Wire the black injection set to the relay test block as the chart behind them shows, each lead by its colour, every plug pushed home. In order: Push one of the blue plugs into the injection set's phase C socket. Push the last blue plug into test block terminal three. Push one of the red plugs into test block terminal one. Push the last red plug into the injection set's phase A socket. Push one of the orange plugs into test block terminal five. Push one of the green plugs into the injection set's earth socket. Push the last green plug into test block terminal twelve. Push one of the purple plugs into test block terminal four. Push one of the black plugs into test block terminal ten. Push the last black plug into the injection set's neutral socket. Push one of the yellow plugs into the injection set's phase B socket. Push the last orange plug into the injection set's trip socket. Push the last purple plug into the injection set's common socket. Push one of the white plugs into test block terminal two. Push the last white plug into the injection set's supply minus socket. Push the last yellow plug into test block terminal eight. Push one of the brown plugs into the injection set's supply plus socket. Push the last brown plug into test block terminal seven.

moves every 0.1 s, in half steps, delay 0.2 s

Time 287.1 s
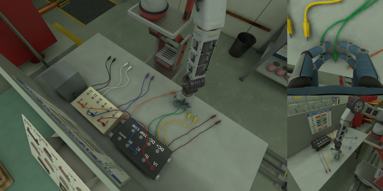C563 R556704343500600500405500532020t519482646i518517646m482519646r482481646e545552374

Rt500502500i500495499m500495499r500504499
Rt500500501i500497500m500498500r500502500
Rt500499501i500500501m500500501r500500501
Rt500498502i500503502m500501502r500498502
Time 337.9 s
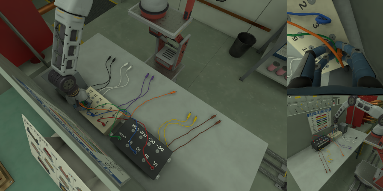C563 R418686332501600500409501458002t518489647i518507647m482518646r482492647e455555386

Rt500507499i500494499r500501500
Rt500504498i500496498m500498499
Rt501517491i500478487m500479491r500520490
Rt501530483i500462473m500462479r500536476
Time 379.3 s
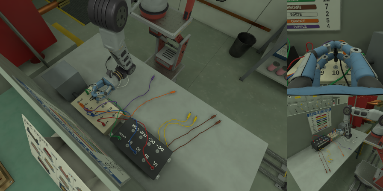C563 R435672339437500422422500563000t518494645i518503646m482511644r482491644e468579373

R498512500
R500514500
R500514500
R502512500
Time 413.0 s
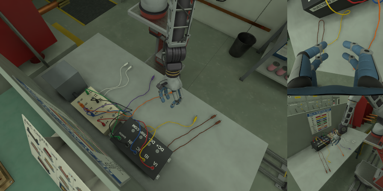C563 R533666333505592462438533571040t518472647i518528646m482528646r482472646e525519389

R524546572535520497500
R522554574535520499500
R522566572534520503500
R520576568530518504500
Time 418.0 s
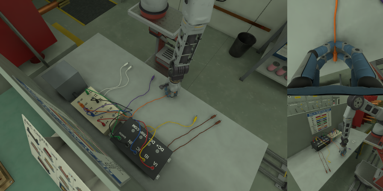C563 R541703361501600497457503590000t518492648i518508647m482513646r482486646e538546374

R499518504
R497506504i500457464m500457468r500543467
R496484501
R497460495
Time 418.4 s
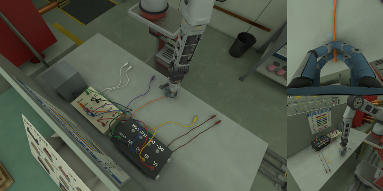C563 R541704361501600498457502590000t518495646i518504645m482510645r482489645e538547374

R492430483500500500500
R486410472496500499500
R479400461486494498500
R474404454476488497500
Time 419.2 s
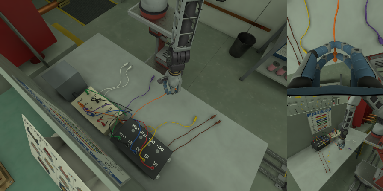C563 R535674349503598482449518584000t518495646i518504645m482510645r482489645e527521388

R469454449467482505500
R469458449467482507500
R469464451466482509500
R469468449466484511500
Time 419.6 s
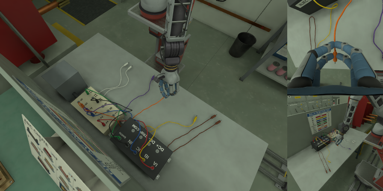C563 R528663337505591459438535570000t518494646i518504645m482510645r482489645e521516392

R469474451468484513500
R470478453467484515500
R470480453467486517500
R470482453467488517500
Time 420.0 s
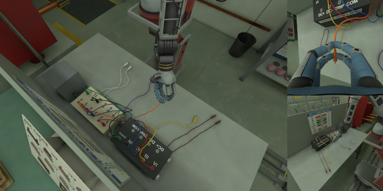C563 R522656327504579439427544552000t518494646i518504645m482510645r482489645e517516391

R472486457469492522500
R475490462472496526500
R481494465475500531500
R481496467477504531500
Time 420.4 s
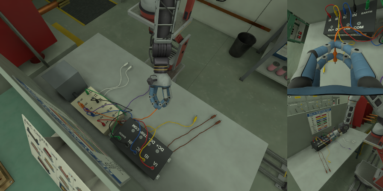C563 R516653317499564423417542536000t518494646i518504645m482510645r482489645e516521387

R481498467477506531500
R479498467477508531500
R479500465477510531500
R479502467479514531500
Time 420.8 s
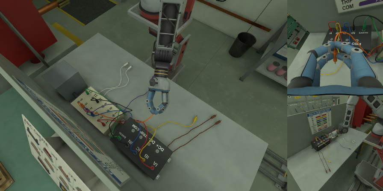C563 R511651309485549414410529532000t518494646i518504645m482510645r482489645e520529381

R479506465479516531500
R479508465480518529500
R477512464480520527500
R477514464480522525500
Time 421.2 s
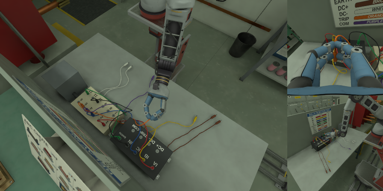C563 R506651302468531410408514538000t518494646i518504645m482510645r482489645e525541375

R477520462482524526500
R477526462482526524500
R480530469485526518500
R483530475488522512500
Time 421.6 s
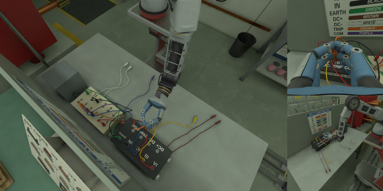C563 R501654294450511414414503551000t518494646i518504645m482510645r482489645e530557369

R488528484493516509500
R492528489
R495520495
R496514497500500500500
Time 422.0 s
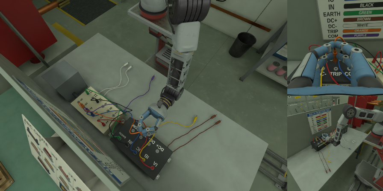C563 R497659290438501421421500562000t518495646i518505645m482510645r482489645e532568366

hold
R500502498
hold
hold
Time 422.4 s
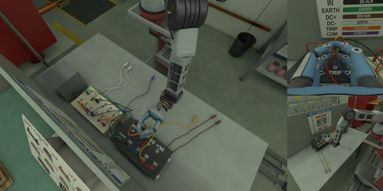C563 R497662289437500422422500563000t518495646i518505645m482510645r482489645e531572365

R500500500
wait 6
R500504500
R500508500
R498512500
R498512500
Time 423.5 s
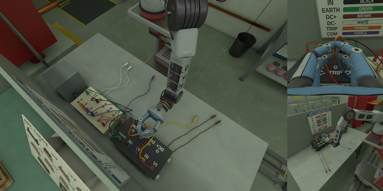C563 R497663289437500422422500563000t518495646i518505645m482510645r482489645e531573365

R500512500502500500500
R500512500
R500512500
R500512500
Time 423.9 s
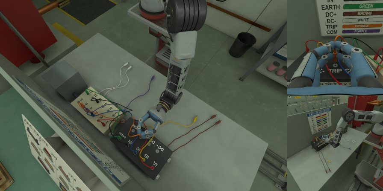C563 R497665289437500422422500563000t518495646i518505645m482510645r482489645e531574365

R500512500
R500512500
R500514502
R502516502
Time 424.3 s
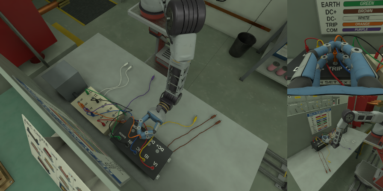C563 R497668289437500422422500563000t518495646i518505645m482510645r482489645e531577365

R502518502
R500518502
R500520502
R500522502
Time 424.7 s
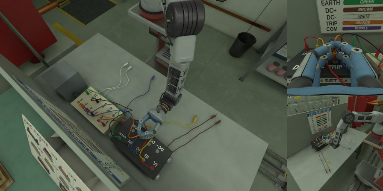C563 R497669289437499422422500563000t518495646i518505645m482510645r482489645e532579365

R502518502
hold
R500516502
hold
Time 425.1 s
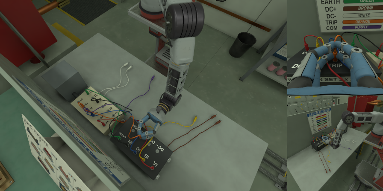C563 R497670289437499422422500563000t518495646i518505645m482510645r482489645e532580365

hold
R500512502t500531478i500458465m500459470r500542469
R500508500t500517488i500474481m500473484r500527483
R500506500t500492498i500504497m500500498r500501497
R500504500t500478501i500522501m500517502r500484501
R502502502t500476502i500525503m500519502r500482502
R505498507t500485502i500519503m500518502r500482502
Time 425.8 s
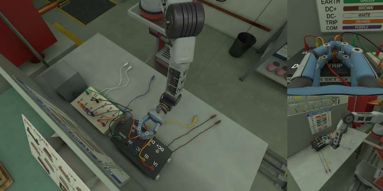C563 R497670289437500422422499563000t519491644i518505643m482512644r482488644e532580364

R517496521500498500500m500507501r500493501
R529494535500494500500m500501500r500499500
R539486550506484499500
R540480558512476500500
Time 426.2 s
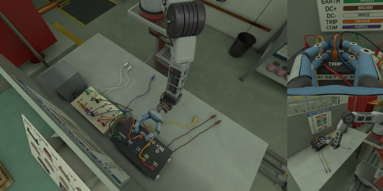C563 R498670291438500422422499562039t518472646i518527646m482529647r482471646e533579365

R534476560518472499500
R529478553521472495500
R521478548523474493500
R518480545525474492500
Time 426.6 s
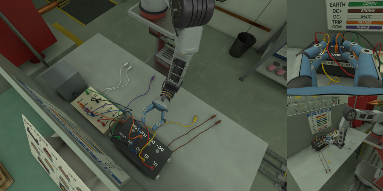C563 R506667302450507413413496549040t519472646i518528646m482528647r482472647e536568367

R512480544528476488500
R509482546528476486500
R509486546529478484500
R508488544529482482500
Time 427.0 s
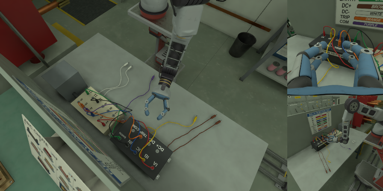C563 R511663313470529409405495530040t519472646i518528646m482528647r482472646e529548372

R506488543529484480500
R504490543528486478500
R502494545528488478500
R504496545528490478500
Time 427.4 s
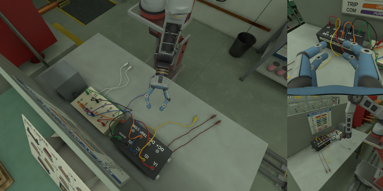C563 R513661323487550414401503517040t519472646i518528646m482528647r482472646e521533378

R503498551531496480500
R502500555535500483500
R501502561536504487500
R499506563536506491500
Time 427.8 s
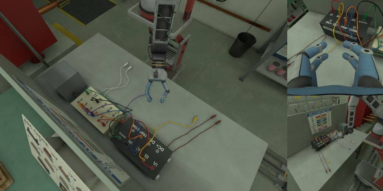C563 R514661332498565424402513513040t519472646i518528646m482528647r482472646e515525383

R500512567537508493500
R500516569537510495500
R500522571537510495500
R497526572537510495500
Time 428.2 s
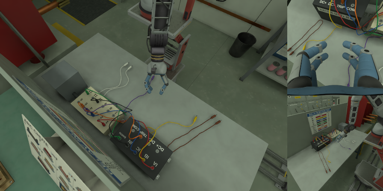C563 R514663347501584446404515523040t519472646i518528646m482528647r482472646e514515392

R495534574537510495500
R497540576537510495500
R495550578537512497500
R495556578537512497500
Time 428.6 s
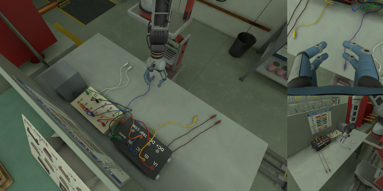C563 R514669364500595469406511533040t519472646i518528646m482528647r482472646e513516391

R495568574535512499500
R494576566531510498500
R495574548520508499500
R496564530
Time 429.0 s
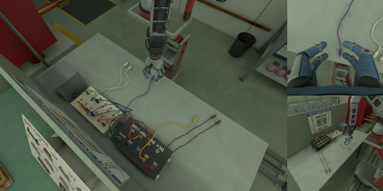C563 R512682380500600494410502543040t519472646i518528646m482528647r482472646e513527382

R498546516
R499530508
R500516502
hold
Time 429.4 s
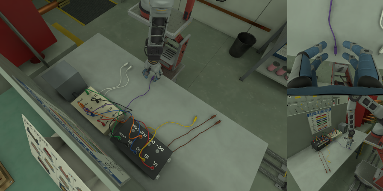C563 R512693386500600500411500545040t519472646i518528646m482528647r482472646e512536376

hold
R500500498
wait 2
R504508503t500501500i500499500m500498500r500502500
R506518503t500505500i500495500m500495500r500505500
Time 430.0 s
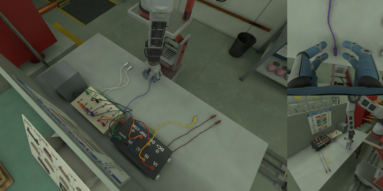C563 R512695386500600500411500545040t519472646i518528646m482528647r482472646e512538375

R504524501m500495500
R500524498500502500500t500505500i500495500m500495500r500505500
R500526500t500504500i500495500m500495500r500505500
R500526500t500503499i500496499m500495499r500504499
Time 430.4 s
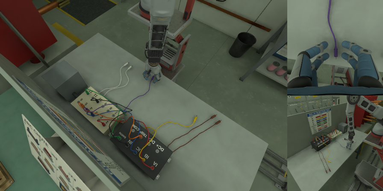C563 R512698386500600500411500545033t519476646i518524646m482525647r482476646e513542373

R500524500t500514495i500480492m500479492r500520492
R500520500t500502500i500499500m500499500r500501500
R500518500t500506498i500490497m500490497r500510497
R500522502t500504499i500492498m500490497r500510497
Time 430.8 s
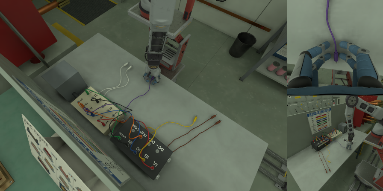C563 R512703386500600500411500546017t518482645i518516645m482516645r482484645e513547371

Rt500502500i500494498m500494498r500507498
R500522502i500499500m500495500r500505500
Rt500496503i500506503m500501502r500500502
Rt500492504i500511504m500506504r500494504
